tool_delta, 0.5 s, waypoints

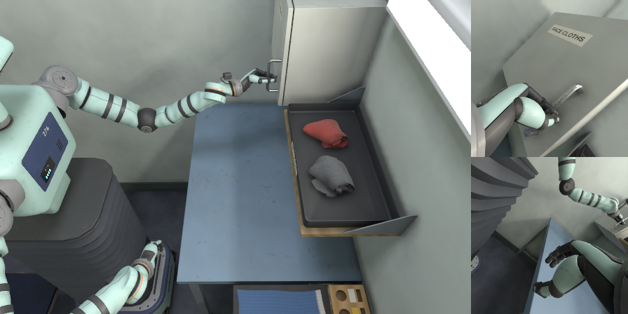R -277 970 388, 4 98 20, 19 -21 96, 40, tips 13 13 104, 17 65 105, 4 66 105. L 112 650 871, 95 -8 -31, -31 0 -95, 0, tips 13 -33 104, 16 -42 105, 4 -39 103. Base. Camera 1072, -2 77 63, 100 2 0

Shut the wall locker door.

R500500500500500500499t500500500i500500500m500500500 L500500497500500500534t500520500i501474498m500480501 B500500500
